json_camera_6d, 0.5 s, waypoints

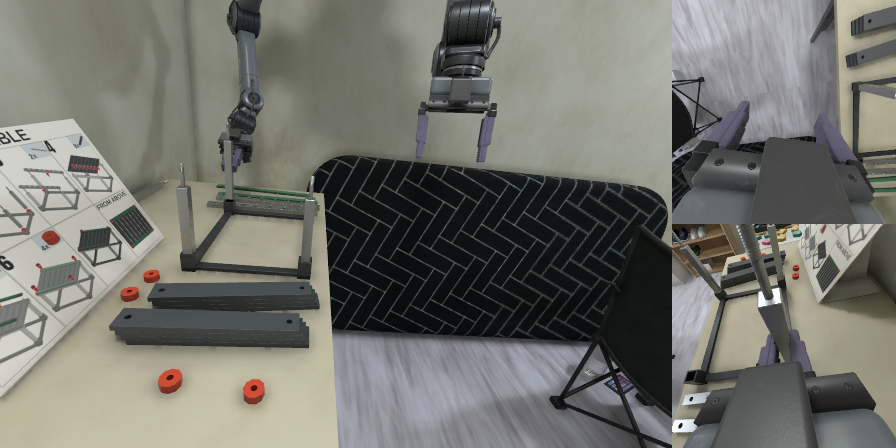R -308 -168 872, -1 79 -61, -99 -8 -10, 19. L 204 -127 542, -8 98 19, -95 -13 28, 94. Base. Camera 381, 12 -91 -40
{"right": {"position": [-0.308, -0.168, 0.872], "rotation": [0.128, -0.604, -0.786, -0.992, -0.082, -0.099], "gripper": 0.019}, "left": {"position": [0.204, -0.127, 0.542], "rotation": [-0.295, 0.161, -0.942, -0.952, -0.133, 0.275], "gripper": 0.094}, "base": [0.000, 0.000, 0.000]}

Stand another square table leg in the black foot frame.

{"right": {"position": [-0.309, -0.162, 0.875], "rotation": [0.125, -0.604, -0.787, -0.992, -0.086, -0.091], "gripper": 0.000}, "left": {"position": [0.204, -0.127, 0.542], "rotation": [-0.295, 0.161, -0.942, -0.952, -0.133, 0.275], "gripper": 0.094}, "base": [0.000, 0.000, 0.000]}
